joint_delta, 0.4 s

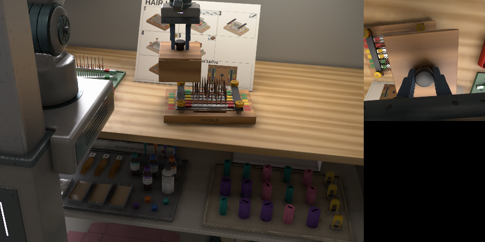R joints 0 36 -44 114 35 44 -73, 442 -256 216, 0 0 -100, -16 99 -1, 31. Torso joints 585. Base. Camera -883 -466 716, 86 13 -49, 16 -99 2

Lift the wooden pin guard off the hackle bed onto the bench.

R341442477617498444595470 B500500500
